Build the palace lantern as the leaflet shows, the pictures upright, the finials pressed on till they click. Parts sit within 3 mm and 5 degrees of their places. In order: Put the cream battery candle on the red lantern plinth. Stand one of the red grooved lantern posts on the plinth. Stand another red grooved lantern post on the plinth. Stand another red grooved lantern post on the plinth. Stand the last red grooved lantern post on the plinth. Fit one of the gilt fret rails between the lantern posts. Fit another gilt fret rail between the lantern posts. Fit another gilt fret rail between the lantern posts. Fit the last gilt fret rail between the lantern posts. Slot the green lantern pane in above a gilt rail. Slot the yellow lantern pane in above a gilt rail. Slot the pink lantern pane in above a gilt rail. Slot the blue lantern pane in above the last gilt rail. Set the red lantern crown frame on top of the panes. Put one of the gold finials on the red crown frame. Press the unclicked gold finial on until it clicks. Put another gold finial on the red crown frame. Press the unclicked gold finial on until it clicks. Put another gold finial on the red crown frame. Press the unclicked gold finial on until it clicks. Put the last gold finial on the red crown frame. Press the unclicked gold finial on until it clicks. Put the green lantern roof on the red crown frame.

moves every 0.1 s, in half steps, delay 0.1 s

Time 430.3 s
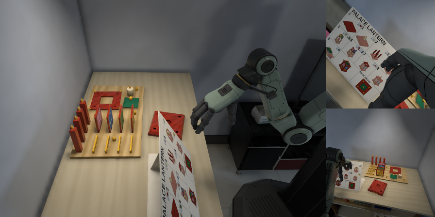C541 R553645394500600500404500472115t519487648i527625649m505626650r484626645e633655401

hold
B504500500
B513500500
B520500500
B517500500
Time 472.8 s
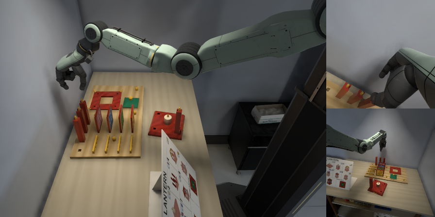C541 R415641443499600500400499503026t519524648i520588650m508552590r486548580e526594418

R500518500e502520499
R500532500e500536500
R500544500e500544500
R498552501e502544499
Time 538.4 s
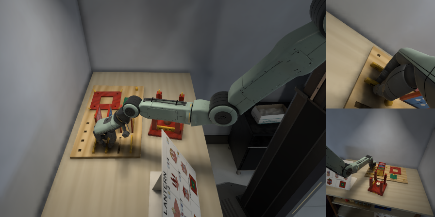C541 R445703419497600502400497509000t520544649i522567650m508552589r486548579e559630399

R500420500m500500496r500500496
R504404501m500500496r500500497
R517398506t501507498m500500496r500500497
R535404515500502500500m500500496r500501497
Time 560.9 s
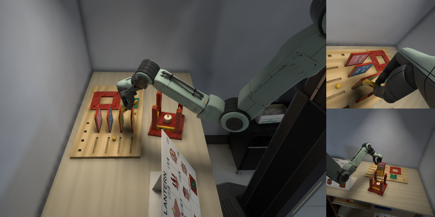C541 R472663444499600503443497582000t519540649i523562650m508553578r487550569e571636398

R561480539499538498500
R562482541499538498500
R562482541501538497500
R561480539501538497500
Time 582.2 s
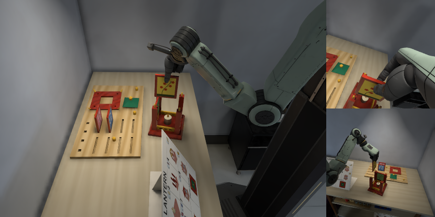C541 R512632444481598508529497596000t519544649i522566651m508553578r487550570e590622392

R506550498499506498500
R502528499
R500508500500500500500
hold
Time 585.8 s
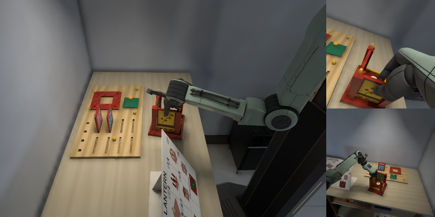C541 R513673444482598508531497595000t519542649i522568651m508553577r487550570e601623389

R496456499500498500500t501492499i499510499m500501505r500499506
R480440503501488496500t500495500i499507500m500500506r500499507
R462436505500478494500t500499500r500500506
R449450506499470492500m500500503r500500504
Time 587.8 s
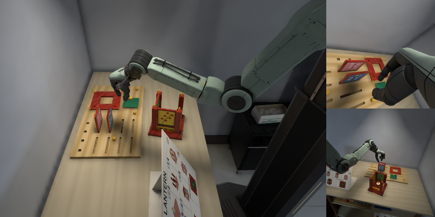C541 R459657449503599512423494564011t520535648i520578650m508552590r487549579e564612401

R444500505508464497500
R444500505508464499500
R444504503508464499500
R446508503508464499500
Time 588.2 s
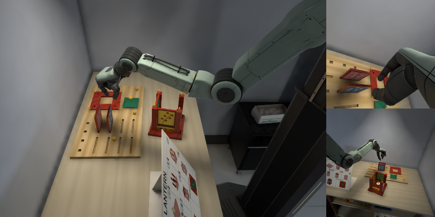C541 R445657451501598520407493537011t520535648i520578650m508552590r487549579e555607405

R446510503509464501500
R450518503507468502500
R456526503505472502500
R473534501503480503500
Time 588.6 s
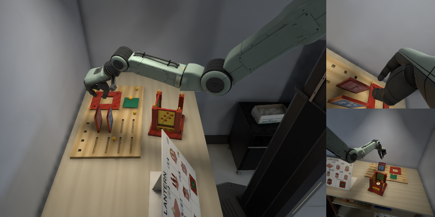C541 R434660452497597525401493515011t520535648i520578650m508552590r487549579e547600409

R487536500503490501500
R497524499
hold
R501502497
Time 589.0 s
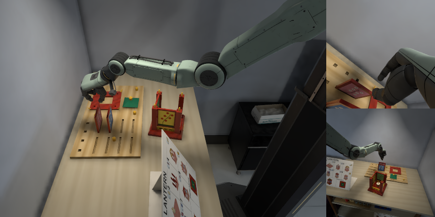C541 R431666452495596527401492508011t520535648i520578650m508552590r487549579e545598410

hold
R500502500
R500512500e502512499
R500528500e500528500
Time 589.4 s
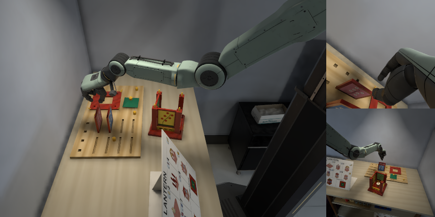C541 R431667452494596527401492508011t520535648i520578650m508552590r487549579e545599410

R502538499e500540500
R500540500e502542499
R500534500e500536500
R500516500e500520500
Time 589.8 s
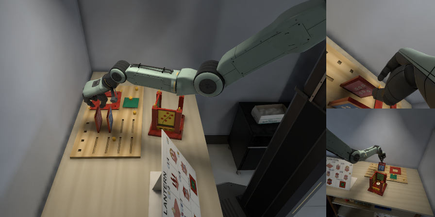C541 R431676452494596527401492508011t520535648i520578650m508552590r487549579e545608410

hold
hold
hold
hold
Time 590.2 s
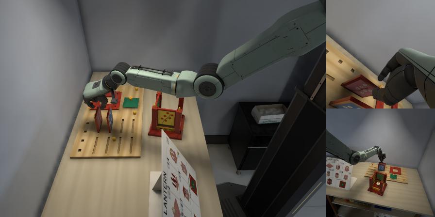C541 R431676452494596527401492508011t520535648i520578650m508552590r487549579e545608410

R494524500t500502500i501496499
R491546499t500504500i501494500
R495542498t500504500
R497528499t500504500i500495500
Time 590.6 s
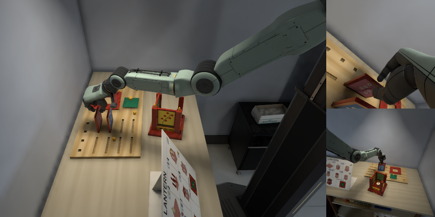C541 R430683452494596526401492508005t520538648i521573650m508552590r487549579e542605411

R502514499t500503500i501494500
Rt500503500i501494500
Rt500504500i501494500
Ri500494500
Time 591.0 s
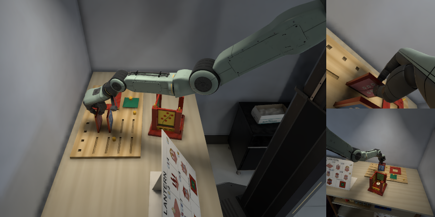C541 R430684452494596527401492508000t520542649i522567651m508552590r487549579e541605411

R500502500t500501500i500497499
Rt500505498i501494497m500500497r500500498
R500500500t500506498m500499496r500500496
R498480501t500508498i501493498m500500496
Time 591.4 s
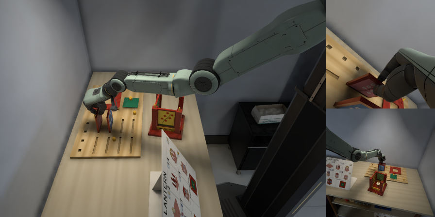C541 R430685452494596527401492508000t520542648i522565650m508552587r487549577e541605411

R500454500m500500496r500500497
R502428499m500500496r500500497
R506412500m500500496r500500497
R517408500500502500500t501507498m500500496r500501497
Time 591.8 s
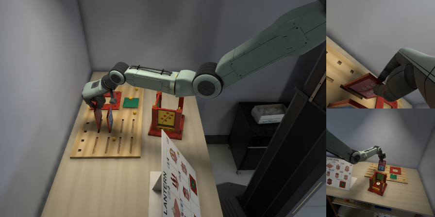C541 R431670452494596527401491508000t519543649i522565651m508552582r487549573e545609410

R530414502
R544422503499504498500m500501497r500501498
R560432502
R575442502499504498500r500501498
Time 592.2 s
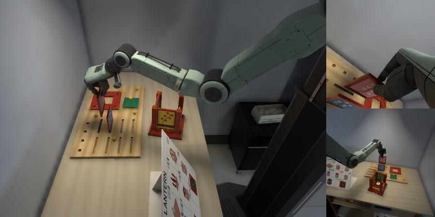C541 R440652452494596527401491510000t519543649i522565651m508553578r487550570e553615408

R589452504499506498500
R599462504499508498500
R606470504499508498500
R608474505499506496500
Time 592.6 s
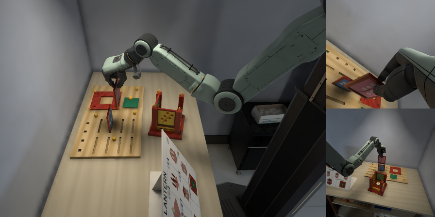C541 R465642453495596527402490515000t519543649i522565651m508553578r487551569e568623405

R608476505499506496500
R608478505499508498500
R608478503499508498500
R608476503499506496500
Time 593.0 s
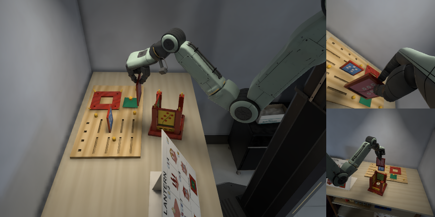C541 R486637454496596527402490520000t519543649i522565651m508553578r487551569e583629401

R606476506499506496500
R608478505499508496500
R608482505499508498500
R606488504499508498500
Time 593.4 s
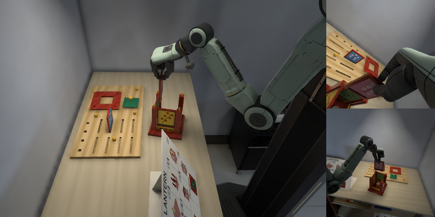C541 R510632454497596527404490524000t519543649i522565651m508553578r487551569e596632396

R597500503499506496500
R580516503499506496500
R548530504
R518534502
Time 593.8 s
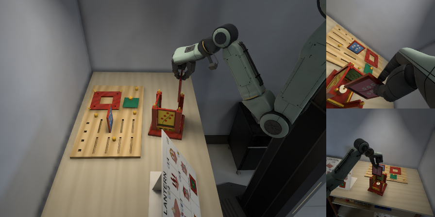C541 R527635455499597526404491528000t519543649i522565651m508553578r487551569e607633388

R504522501
hold
hold
hold
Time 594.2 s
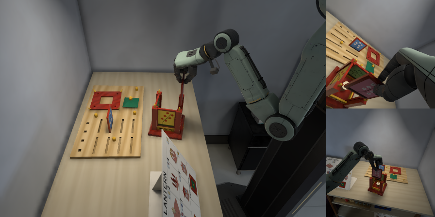C541 R528638455500597526404492528000t519543649i522565651m508553578r487551569e609633387

R500500500503502503500
R500504500504502505500
R502510499501502504500
R502516499
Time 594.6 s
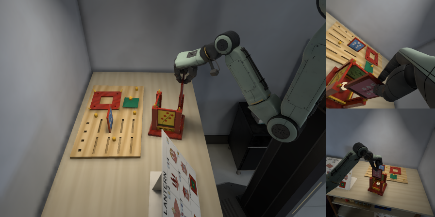C541 R528639455498596528405489529000t519543649i522565651m508553578r487551569e611633385

R500520500501500502500
R498520501
R500516500
R502512499
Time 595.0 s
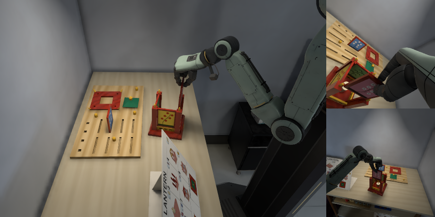C541 R528643455497596528405488529000t519543649i522565651m508553578r487551569e613633383

R500512500
R500512500
R500508500
hold
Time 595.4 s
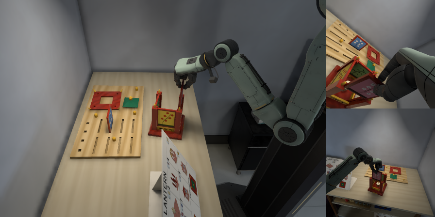C541 R528645455497596528405488529000t519543649i522565651m508553578r487551569e614633382

hold
R500524500
R500550500
R499566498
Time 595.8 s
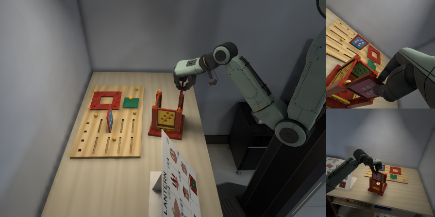C541 R528651455497596528405489529000t519543649i522565651m508553578r487551569e616633380

R499570498
R502574499
R500572500
R500556500
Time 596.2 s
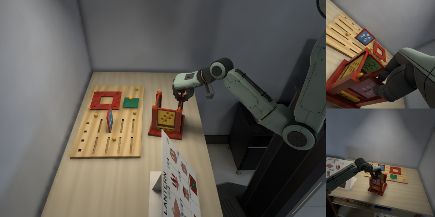C541 R528669455497596528405489529000t519543649i522565651m508553578r487551569e620632376

R502540499t502507498
R500520500
hold
hold
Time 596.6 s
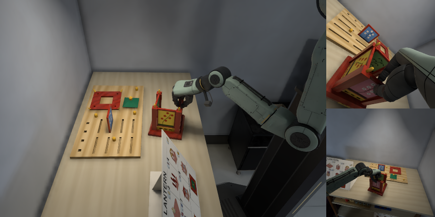C541 R528672455497596528405488529000t520543649i522565651m508553578r487551569e621632375

R500502500t502505499i501495499
Rt500502500i500498500
Rt500499500i500500499
R500504500i500500499
Rt500499500i500501500
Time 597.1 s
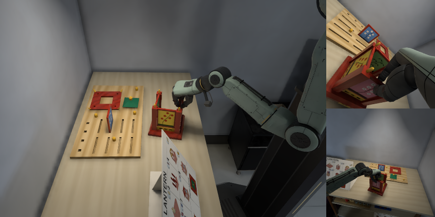C541 R528673455497596528405488529000t519541649i522566650m508553578r487551569e621632375

R500496500i500502500
R500476500t501497500i500503500
R497454499t500494500i499508500m500500502r500499503
R483436500497498499500t500492500i498510500m500499506r500499506
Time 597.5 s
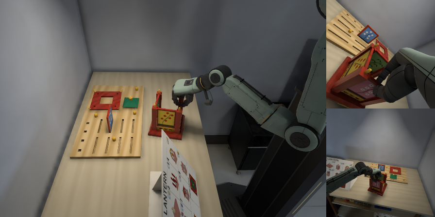C541 R527666455497596528405488529007t519537649i521572651m508553579r487550571e620632376

R462432501494496500500t500495500i499507500m500499505r500498507
R432450501487494500500t500499500r500499506
R407474502483492500500t500502500m500500503r500499504
R394492502483492500500r500500503
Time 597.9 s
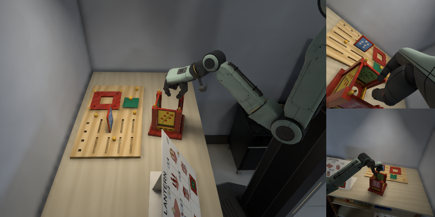C541 R514657455496598520404490526011t519534649i521577651m508552584r487549578e608633388

R389500500482492502500t500501500m500500503
R389502500482492502500m500500503
R391504499482490502500
R392504501482490502500m500501503
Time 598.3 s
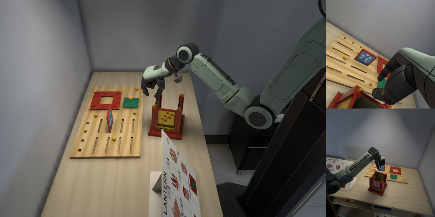C541 R489658454495600506402494521010t519535649i521577651m508552588r487549579e588630402

R390504502482492502500
R392504501482492502500
R396506500482492502500
R404508501484494502500
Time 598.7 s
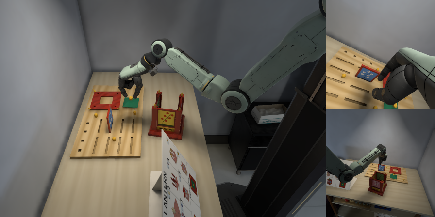C541 R465659453495599491401497515011t519535649i521577651m508553590r487549579e568622413

R415512501486496503500
R426524501488496502500
R443544502492496501500
R458558501494498502500
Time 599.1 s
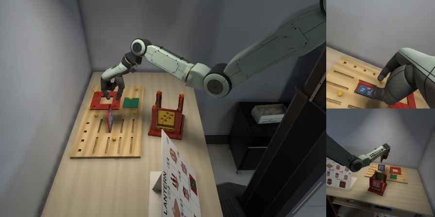C541 R448664453497598481401499511011t519535649i521577651m508553590r487549579e554611421

R477562500497500503500
R494556502
R503538501
hold
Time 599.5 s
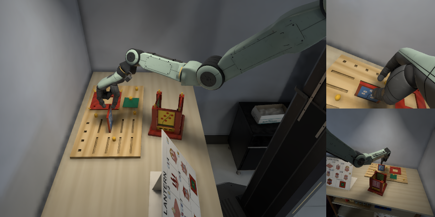C541 R445676453496598479401498511011t519535649i521577651m508553590r487549579e550608423

hold
hold
R496524501t500502500i500497500
R492546501501500502500t500505500i501494500
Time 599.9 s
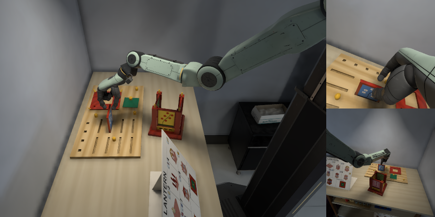C541 R444680453496598480401498511009t520536649i521576651m508553590r487549579e550607423

R494542500t500506500i501493500
R498528501t500506500i501493500
R503514501t500505500i501493500
Rt500505500i501493500
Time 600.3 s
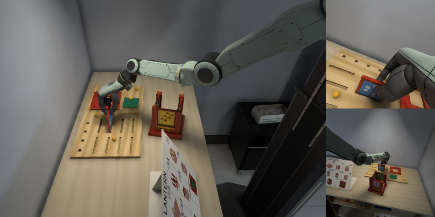C541 R444685453495598480401497511000t520543649i522568651m508553590r487549579e548605424

Ri500496500
Rt500505498i500495498m500500499
R500498500t501507497i501492497m500499496r500500496
R500482500
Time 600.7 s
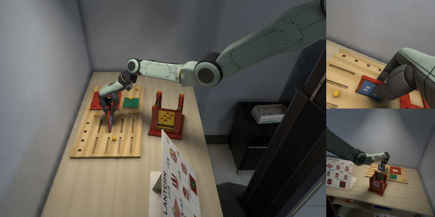C541 R444684453495598480401497511000t520543649i522566651m508552587r487549577e548605424

R500462500t501509498i502491498m500500496
R499434498m500500496r500500497
R502412499i501491497m500500496r500500497
R509406501500506500500
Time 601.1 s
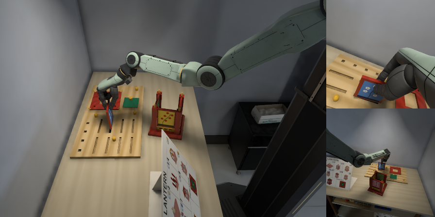C541 R444671453494598480401497511000t519544649i522566651m508552583r487549574e551609422

R517410505499510498500m500500496r500501497
R530424506499518498500
R542440510499530498500
R553458511497536499500m500501498r500501498
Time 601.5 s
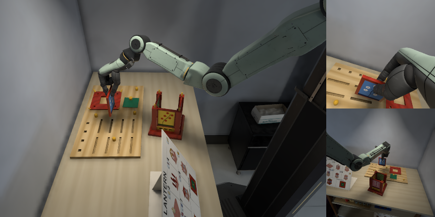C541 R450654455492598482404497526000t519544649i522566651m508552579r487550571e558615418

R555470512497536499500
R556478514499536498500
R554478514499538498500
R553478512499538498500
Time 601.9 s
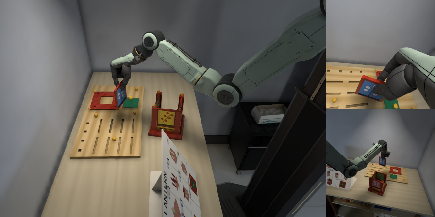C541 R463648458486598484415497553000t519544649i522566651m508553578r487551569e568622413

R553478512499538498500
R555478512499538498500
R555478512501536497500
R553478512501536497500
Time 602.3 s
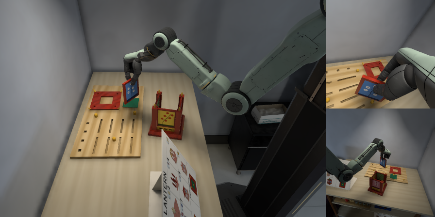C541 R476642461482598489436497577000t519544649i522566651m508553578r487551569e574626408

R554478514499538498500
R553478512499538498500
R553478512499538498500
R553478512499538498500
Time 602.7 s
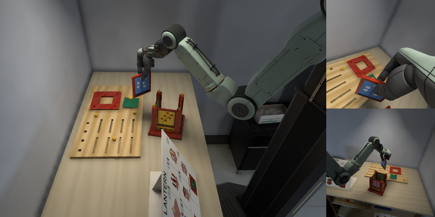C541 R487637464479598493458497591000t519544649i522566651m508553578r487551569e579628405

R555478512499538498500
R553478512501538497500
R553478512501538497500
R553478512499538498500
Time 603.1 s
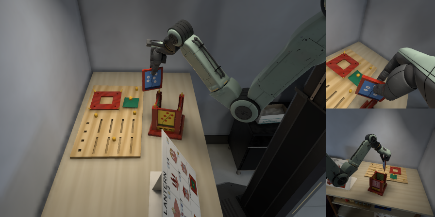C541 R499632467478598500487497599000t519544649i522566651m508553578r487551569e580628403

R553478512499538498500
R553480512499538498500
R552486513499538498500
R546504511499534498500
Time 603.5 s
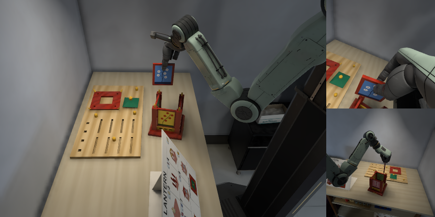C541 R511628470479598506516498599000t519544649i522566651m508553578r487551569e580628403

R539526509499528498500
R526544508499518498500
R512550504501508497500
R504538501
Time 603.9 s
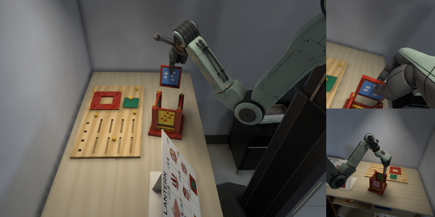C541 R517636472480598509530498595000t519544649i522566651m508553578r487551569e585630401

hold
hold
R500500500
hold
R502500499500502500500
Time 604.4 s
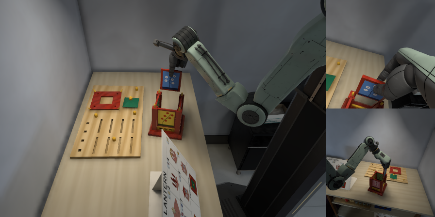C541 R517638472481598509530497595000t519544649i522566651m508553578r487551569e586630400

R504502499
R502508499499502498500
R502514499
R500518500
